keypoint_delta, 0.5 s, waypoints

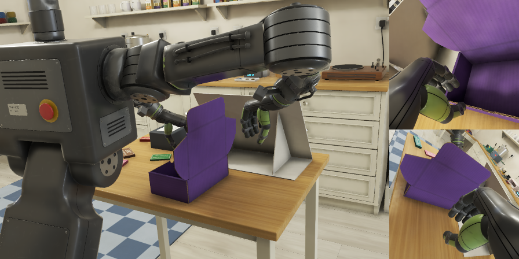R 133 313 930, -11 98 19, -54 -22 81, 26, tips 15 26 124, 21 67 126, 3 67 125, -12 68 121, -28 70 110. L -77 423 1213, 15 99 2, -99 15 -2, 29, tips 15 -25 124, 21 -68 125, 4 -69 125, -13 -69 122, -27 -71 109. Base. Camera 1335, -2 29 96, 100 8 0

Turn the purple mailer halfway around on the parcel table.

R500500500t500501500i501500500m500500500 L493506484488499521483505465t500500500i500499500m500500500r500499500l500500500 B500500500
